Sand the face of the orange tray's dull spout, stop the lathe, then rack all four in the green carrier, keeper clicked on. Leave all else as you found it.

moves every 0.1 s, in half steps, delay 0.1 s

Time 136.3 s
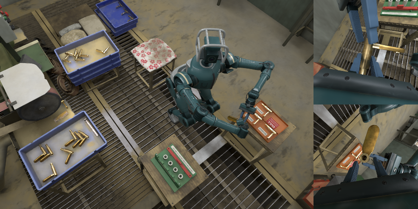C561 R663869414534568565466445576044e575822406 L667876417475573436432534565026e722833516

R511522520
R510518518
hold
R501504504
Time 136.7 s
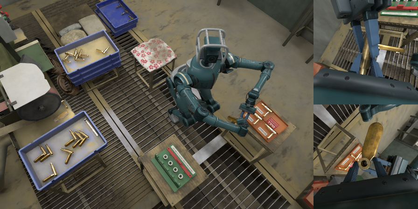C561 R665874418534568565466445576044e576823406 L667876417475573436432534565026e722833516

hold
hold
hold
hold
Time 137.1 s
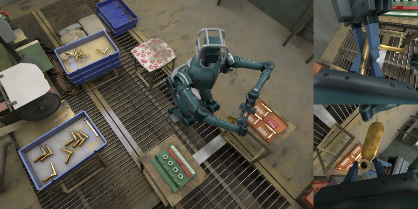C561 R665874418534568565466445576044e576824406 L667876417475573436432534565026e722833516

hold
hold
R500498500500498500460
R500498500500498500460
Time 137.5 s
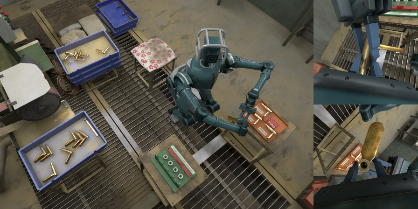C561 R665874418534568565466445576043e576824406 L667876417475573436432534565026e722833516

R500500500500500500461
hold
hold
hold
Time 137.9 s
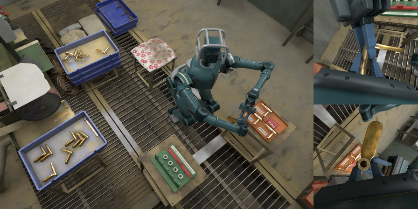C561 R665874418533568565466444576027e576824406 L667876417475573436433535565026e722833516

hold
hold
hold
hold
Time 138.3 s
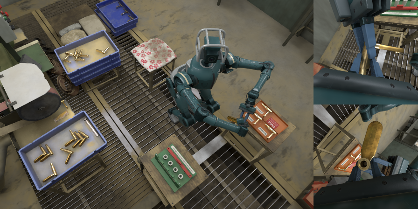C561 R665874418533568565466444576027e576824406 L667876417475573436433535565026e722833516

hold
hold
hold
hold
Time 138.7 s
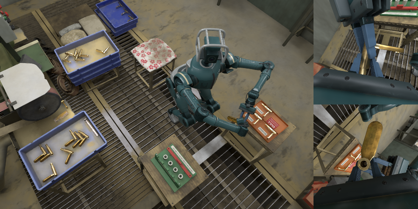C561 R665874418533568565466444576027e576824406 L667876417475573436433535566026e722833516

hold
hold
hold
hold
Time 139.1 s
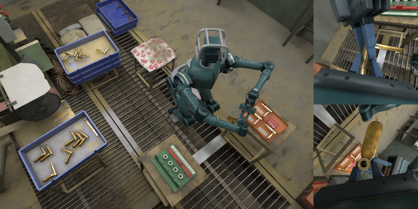C561 R665874418533568565466444576027e577824406 L667876417475573436433535566026e722833516

hold
hold
hold
hold
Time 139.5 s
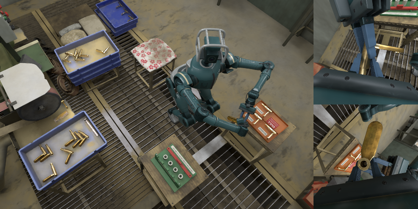C561 R665874418533568565466444576027e577824406 L667876417475573436433535566026e722833516

hold
hold
hold
hold
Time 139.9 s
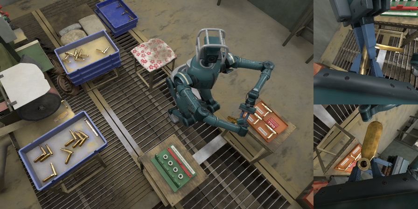C561 R665874418533568565466444576027e577824406 L667876417475573436433535566026e722833516

hold
hold
hold
hold
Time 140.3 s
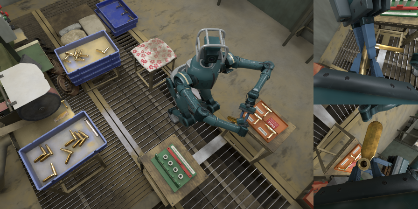C561 R665874418533568565466444576027e577824406 L667876417475573436433535566026e722833516

hold
L502498499500498500510
hold
hold
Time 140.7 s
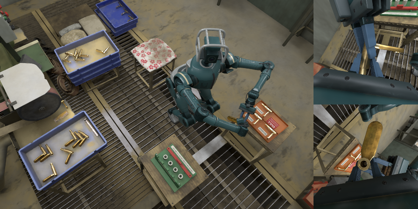C561 R665874418533568565465445576027e576824406 L667875417476573436433535565031e722833516

hold
hold
hold
R499498498 L499500504
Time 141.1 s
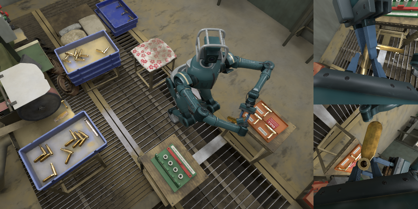C561 R665874418533569565466445576027e576824406 L667875417476573436432535565036e722833516

R493512485500500500500 L505486515
R484528469498498501500 L512470530
R460528454490492503500 L526460542501496502500
R437520442483486506500 L543464547503488503500
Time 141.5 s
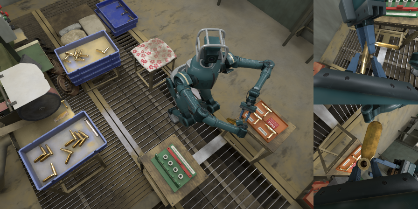C561 R663878413532570564465446576027e575826405 L669871421476573436432535565036e723831522

R420514435477482507500 L559492534504478505500
R415510433474480510500 L570526515505472509500
R413508433472478511500 L575546505506468511500
R412506436472478511500 L577548503505466509500
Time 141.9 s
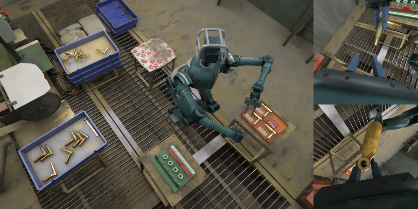C561 R646882400520582554457458580027e568822404 L682872427483574435420529553036e724834532

R412506434474478510500 L577546503505466509500e501508523
R413504431474478510500e466474500 L575546503505466509500
R413506431471478509500 L575544505505466509500
R415504431471478509500 L575546505505466509500
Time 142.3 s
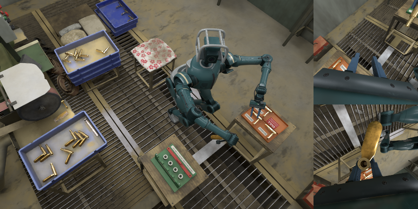C561 R627883385506592539446470579027e560817403 L698882428495575435408521532036e724835536

R415506431472480511500e455496496 L575548505505466509500
R415504431472480511500 L575546505505466509500
R413502431472478511500 L575546505505466509500
R415502431472478511500e449502499 L575546505505466509500
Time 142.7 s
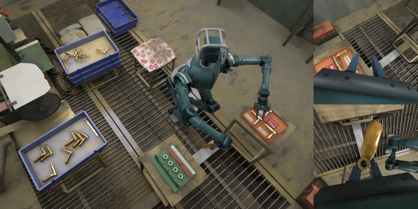C561 R609885370495598519435482574027e550816403 L715892429506578438401514508036e724839537

R417502430472478511500e448506500 L573546506505466509500
R417504432473478509500e448504502 L573546506505466509500
R417500432473480509500e444508503 L573546506505466509500
R415500431472480511500e443512506 L573546506505466509500
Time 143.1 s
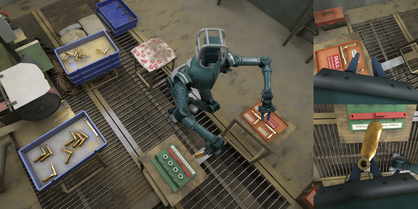C561 R590886355487599497424492565027e538818403 L731902430516581443402507484036e724841534

R417500430472478511500 L574544508504466507500
R417500430471478509500e442518508 L574548508506466506500
R417498430471480509500 L573548506505466509500
R417502432471480509500 L571552505505466509500
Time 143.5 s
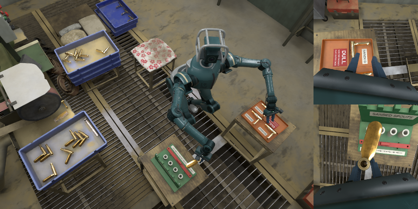C561 R572887340482595474415498553027e526821405 L747912431524584452409503459036e724845529

R422512435474482510500 L563566501504472507500
R425524438480484509500e461534508 L547580495503480503500
R437538449487490504500 L529582493501490502500
R454546462 L516570491
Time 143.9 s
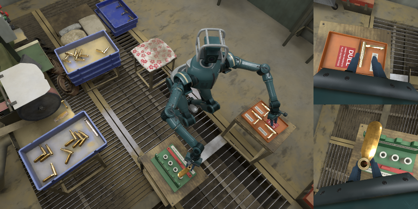C561 R556891326481588457409501541027e518827406 L758928431528587459418500443036e722852519

R471540476 L508554491
R481530485 L504540492
R491514492 L503520497
hold
